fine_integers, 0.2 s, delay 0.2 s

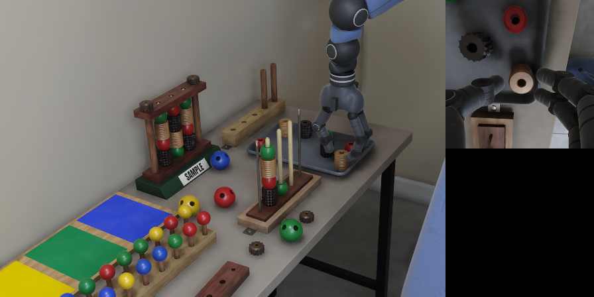R 581 -291 60, 0 0 -100, -99 -13 0, 41, tips 0 -32 177, 15 31 178, -15 31 179. Base. Camera -247 945 840, 63 -62 -46, -73 -68 -7
58092,-29102,5965,-23585,20678,12,4088,0,-3219,17672,1517,3101,17804,-1517,3137,17861,0,0,0

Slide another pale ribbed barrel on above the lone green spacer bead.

58077,-29135,4722,-23575,20675,-5,4106,0,-3227,17669,1517,3089,17793,-1517,3146,17855,-5,6,0
